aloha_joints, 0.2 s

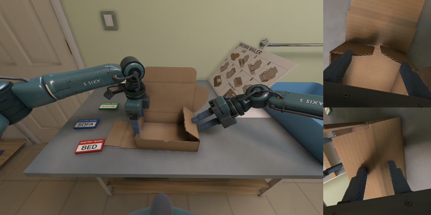R joints 96 60 -107 103 -40 47 -160, 456 -139 75, 3 79 -61, -2 -61 -79, 38. L joints 91 27 -86 94 -89 95 -27, 469 87 74, 0 1 -100, 100 -6 0, 84. Torso joints 295. Base. Head 0 38. Camera 113 -1 416, 79 0 -61, 0 -100 0
[1.588, 0.472, -1.498, 1.635, -1.551, 1.661, -0.468, 0.76, 1.684, 1.045, -1.873, 1.800, -0.700, 0.829, -2.791, 0.35, 0.295, 0.000, 0.000, 0.000, 0.000, 0.658]

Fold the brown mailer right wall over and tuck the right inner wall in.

[1.561, 0.476, -1.515, 1.645, -1.571, 1.633, -0.461, 0.76, 1.800, 0.964, -1.959, 1.833, -0.888, 0.810, -2.588, 0.34, 0.294, 0.000, 0.000, 0.000, 0.000, 0.658]
